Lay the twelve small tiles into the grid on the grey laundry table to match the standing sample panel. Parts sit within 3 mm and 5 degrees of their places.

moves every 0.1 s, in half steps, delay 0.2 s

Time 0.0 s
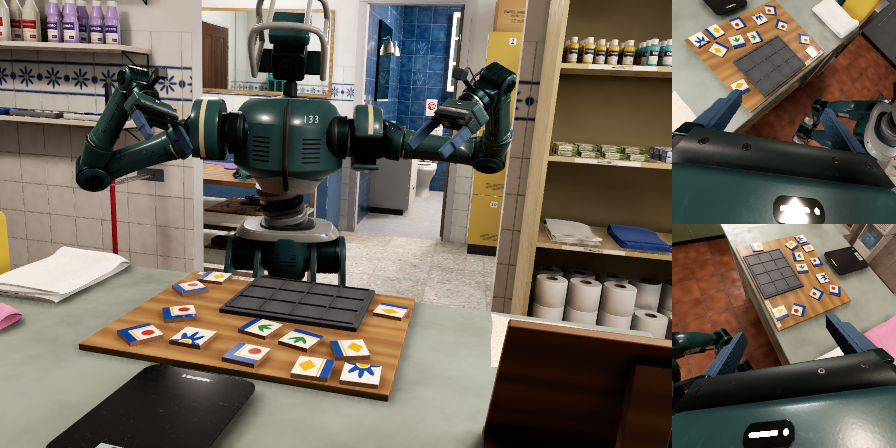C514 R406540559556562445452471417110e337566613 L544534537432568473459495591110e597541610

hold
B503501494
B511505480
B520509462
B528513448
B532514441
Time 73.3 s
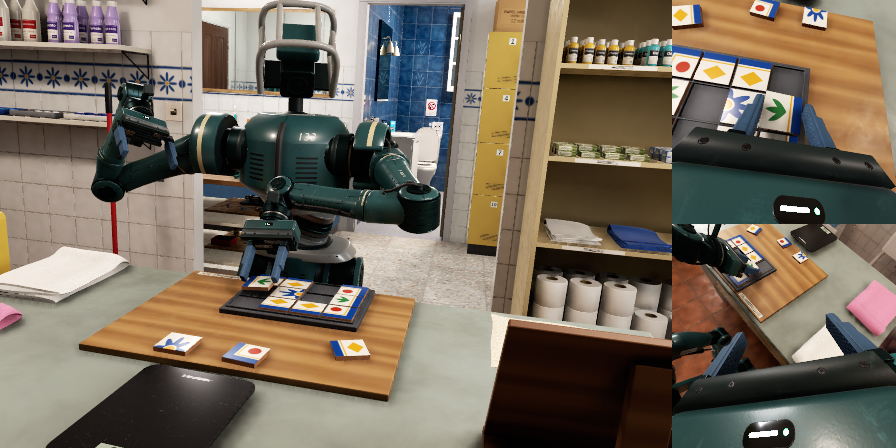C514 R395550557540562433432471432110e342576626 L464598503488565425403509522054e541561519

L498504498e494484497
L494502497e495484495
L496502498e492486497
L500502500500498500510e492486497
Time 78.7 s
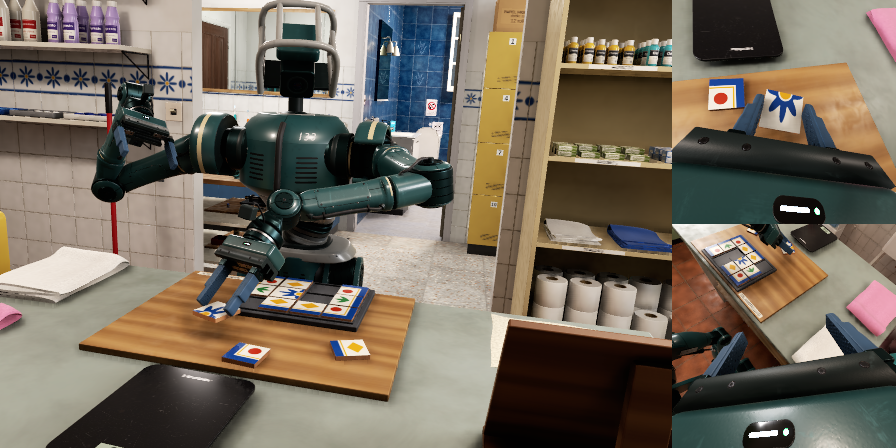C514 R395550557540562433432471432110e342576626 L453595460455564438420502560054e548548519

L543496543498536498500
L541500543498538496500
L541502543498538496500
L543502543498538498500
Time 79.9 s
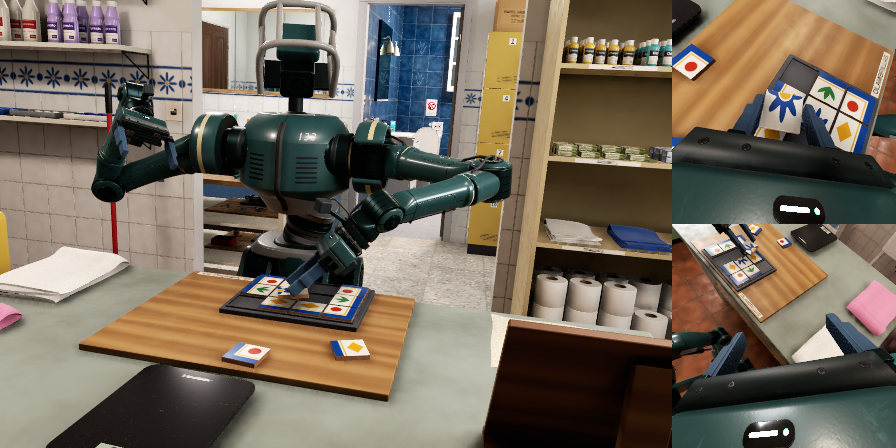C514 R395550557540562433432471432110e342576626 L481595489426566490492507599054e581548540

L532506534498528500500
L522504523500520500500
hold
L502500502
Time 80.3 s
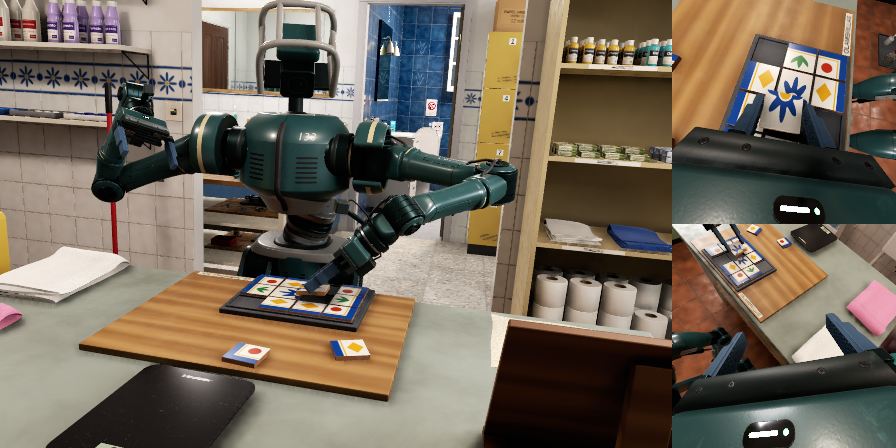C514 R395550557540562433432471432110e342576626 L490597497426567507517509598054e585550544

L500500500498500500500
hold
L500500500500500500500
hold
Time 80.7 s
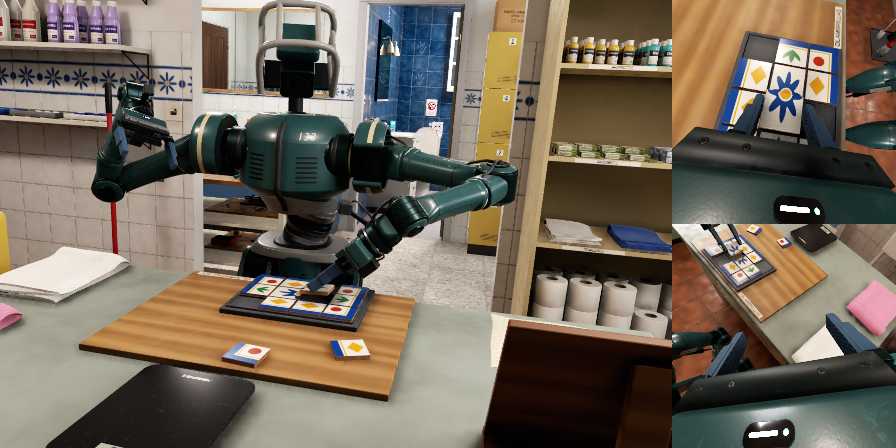C514 R395550557540562433432471432110e342576626 L491597499427567511522509597054e585550545

hold
L500510500
L502518500502502498500
L502518500
L500512500502500500500
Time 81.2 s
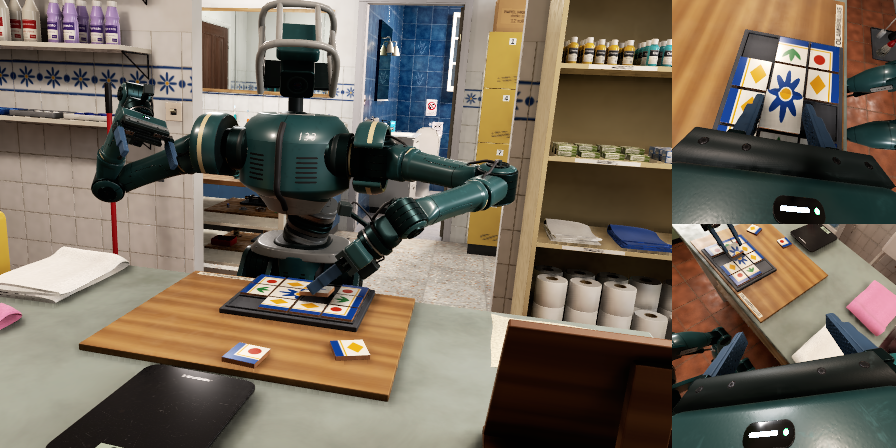C514 R395550557540562433432471432110e342576626 L491598499427567511522509597054e585550545

L498506502
L498502504
L498500504e498494498
L500502502500500500510e498494498
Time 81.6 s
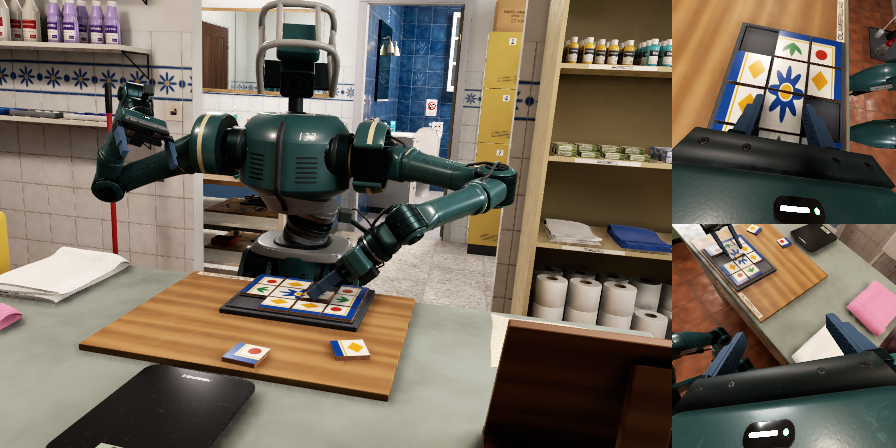C514 R395550557540562433432471432110e342576626 L491601499427567512523507597054e585551544

L500500502500500500508
L500500500
hold
hold
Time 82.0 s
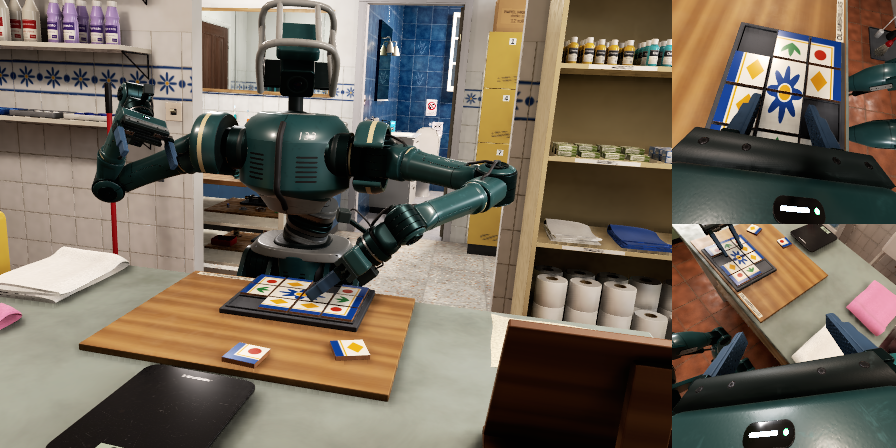C514 R395550557540562433432471432110e342576626 L491601500427567512522507597062e585551544

hold
L500488500500500500504
L498478498
L495480489500492500500
L491490477502482502500
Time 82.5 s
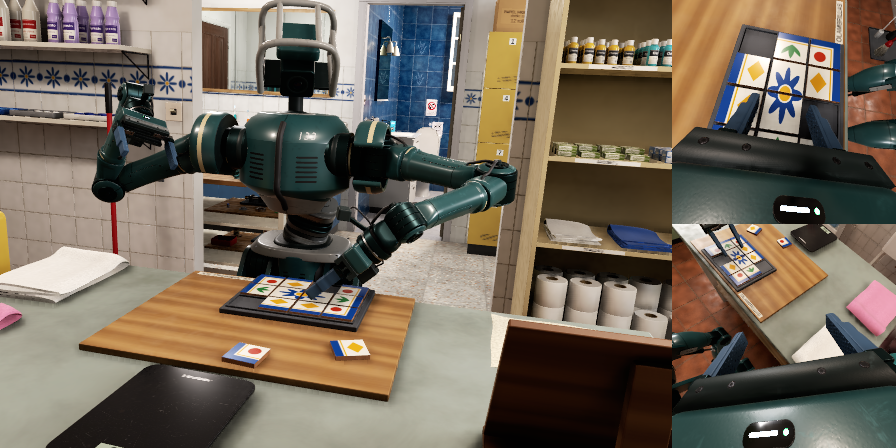C514 R395550557540562433432471432110e342576626 L491598499427567512522507597066e585550544

L486494462502472502500
L481494454502466504500
L480492451502464504500
L481494452502464504500
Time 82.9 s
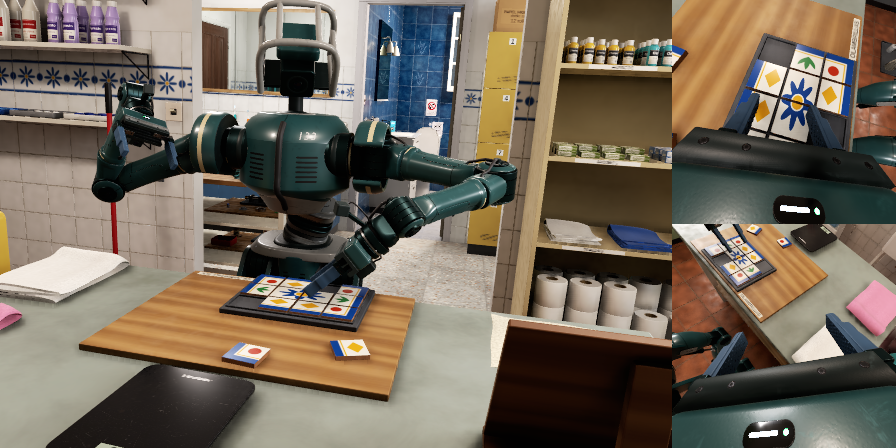C514 R395550557540562433432471432110e342576626 L489597493425566501507507600066e584550544

L481496452502464504500
L481496452502464504500e486484482
L482496450500464504500
L482496450500464504500
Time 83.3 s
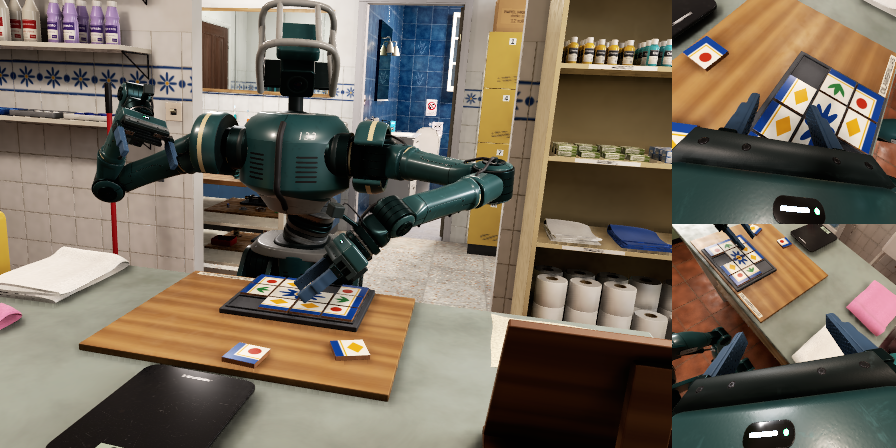C514 R395550557540562433432471432110e342576626 L484596481426564480477505597066e582548540

L481498452500464504500
L481500452500464504500
L481502454502466504500
L483502454502466504500
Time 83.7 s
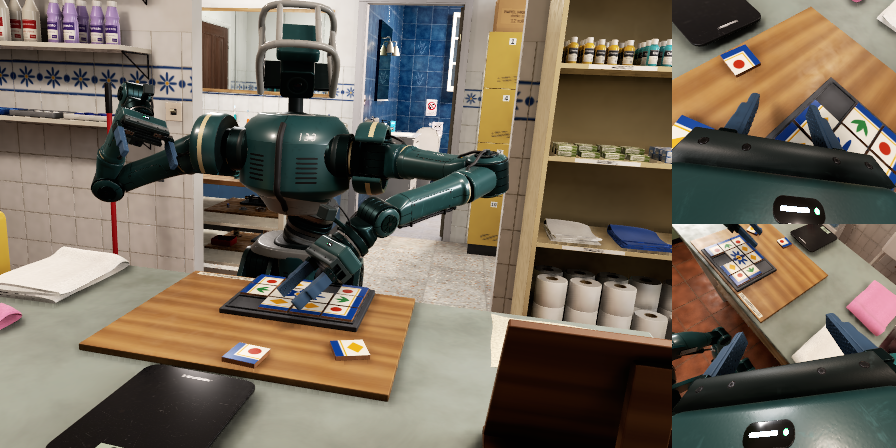C514 R395550557540562433432471432110e342575626 L480595472431562462455504589066e578545537

L483502452500464504500
L483504452500462504500e467516474
L481506452500462504500e463522472
L482506450498464504500
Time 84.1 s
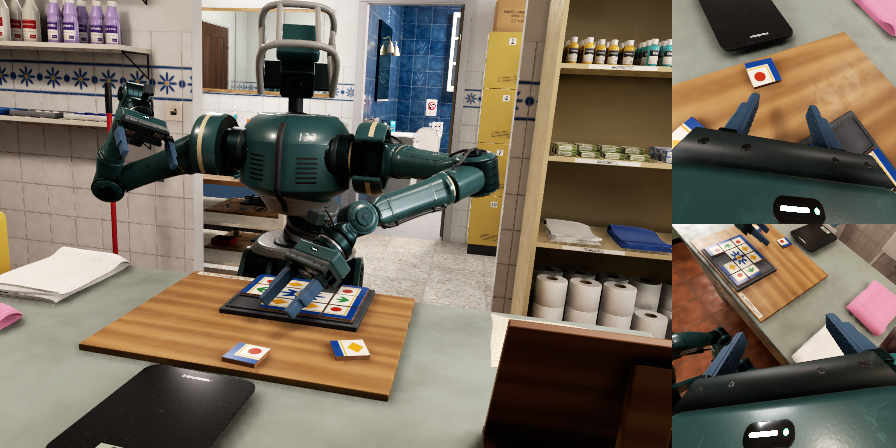C514 R395550557540562433432471432110e342576626 L476596462441561446434503575066e571543531

L483506452498464504500
L483506452498462504500
L483508452498462504500
L483508454498466504500
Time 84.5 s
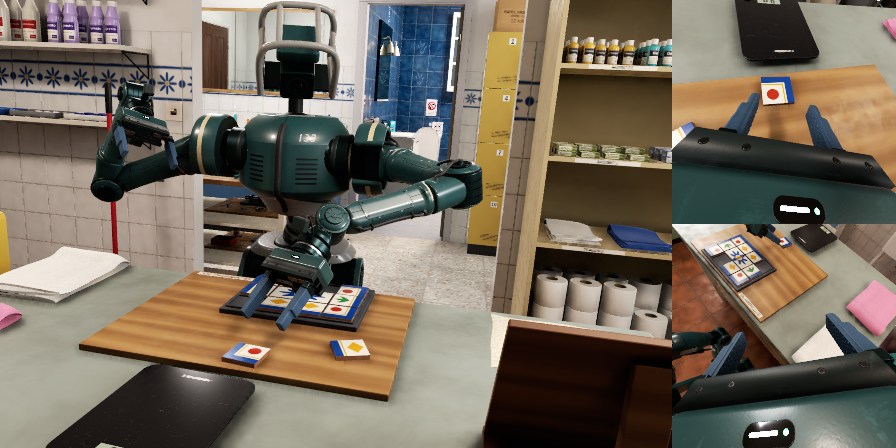C514 R395550557540562433432471432110e342575626 L472597451457558431416501554066e562549525

L488504464498474504500
L492502479498482502500
L497502490498490500500
L498502498
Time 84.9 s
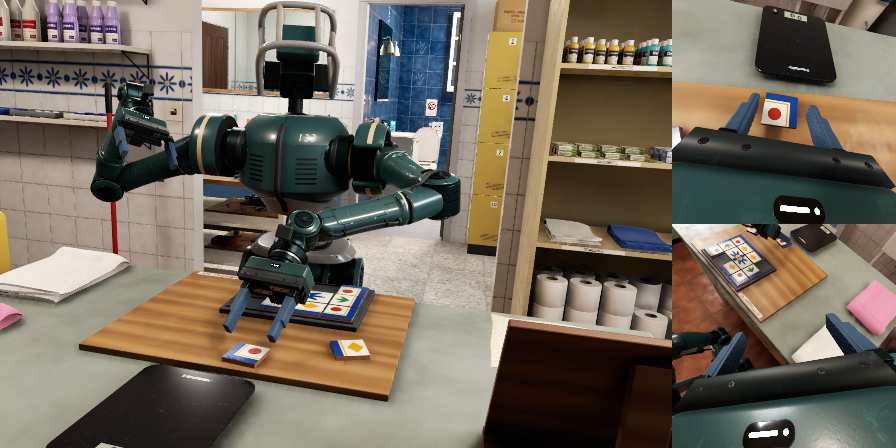C514 R395550557540562433432471432110e342575626 L469598443472556422406500534066e551554521

hold
hold
hold
L499510494
L497520490
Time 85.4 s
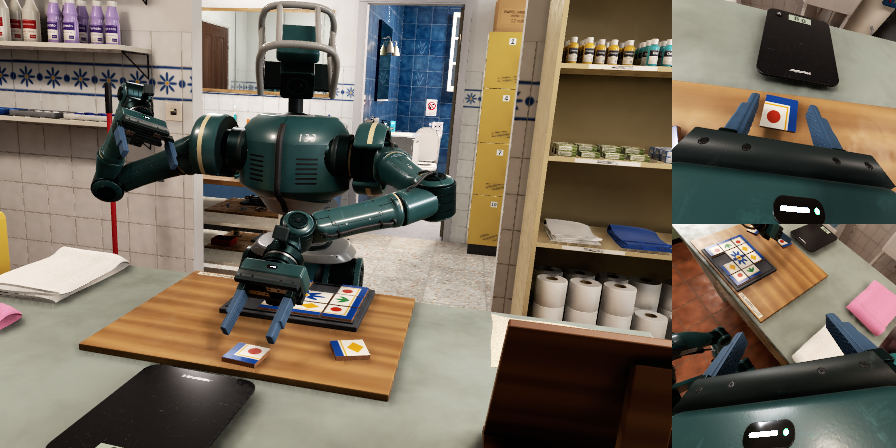C514 R395550557540562433432471432110e342575626 L469599442474556421405500531066e548555520

L497524492e486504496
L498520496
L498514498
L500510500
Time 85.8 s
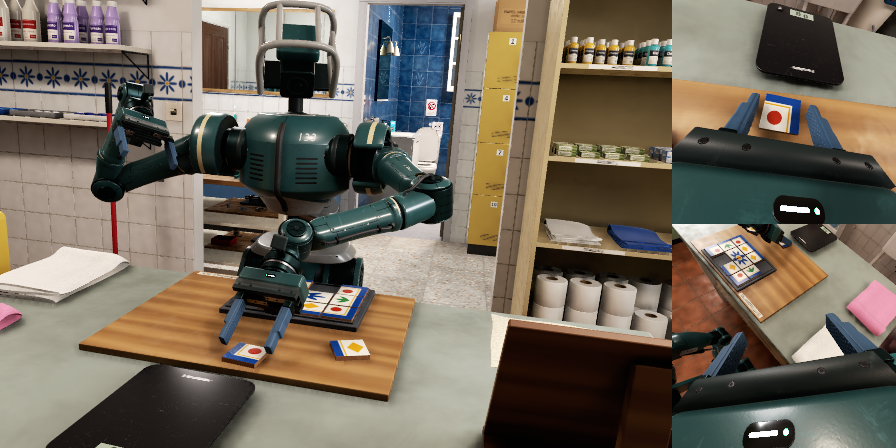C514 R395549557540562433432471432110e342576626 L468602440474556421405500531066e547556520

hold
hold
L500500500500500500481
hold
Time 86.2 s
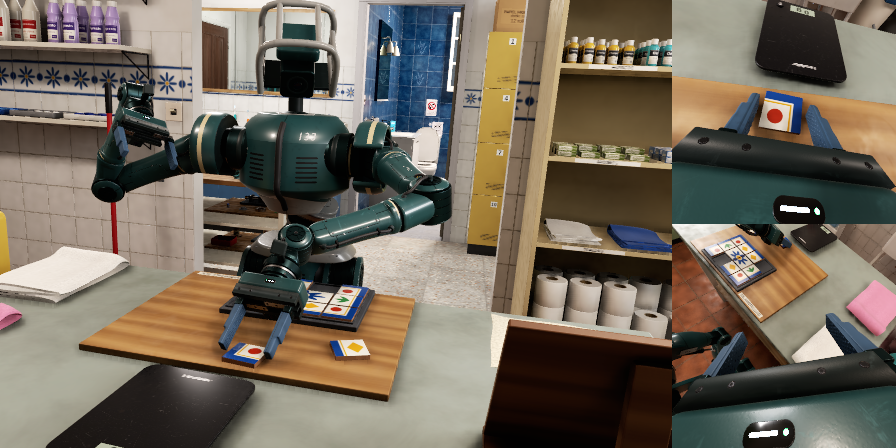C514 R395550557540562433432471432110e342576626 L468604440474556421405500531066e546557520

hold
hold
L500496500
L500476500
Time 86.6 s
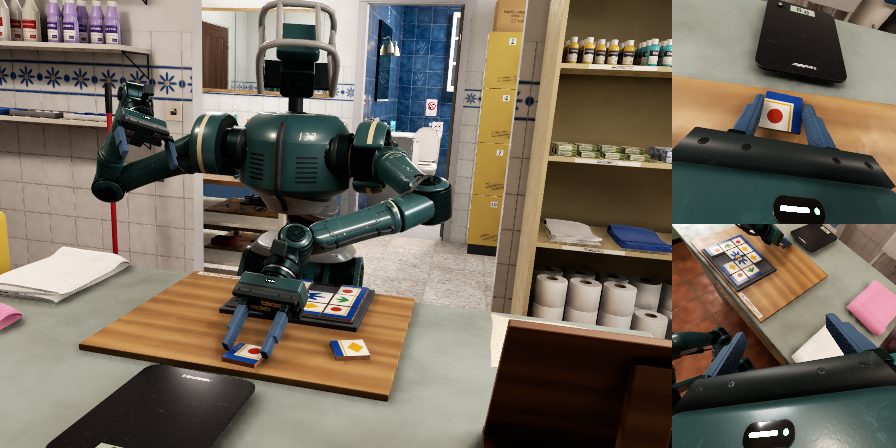C514 R395550557540562433432471432110e342576626 L468604440474556421405500531054e546557520

L500456504500500500504
L495460524500498498500
L493476545
L488484567502496496500
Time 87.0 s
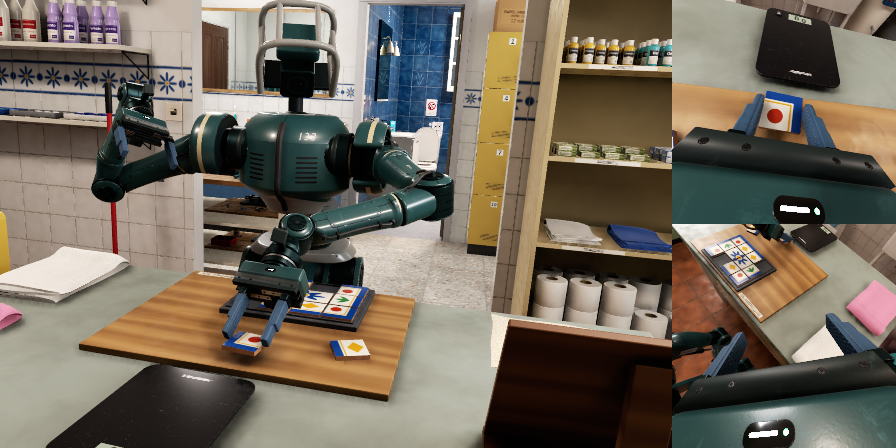C514 R395550557540562433432471432110e342576626 L468598441474556421405500531054e547555520

L486484583503494494500e508486501
L483488591503494494500e496488498
L483494591503494494500e494494497
L483500591503496494500e488502497
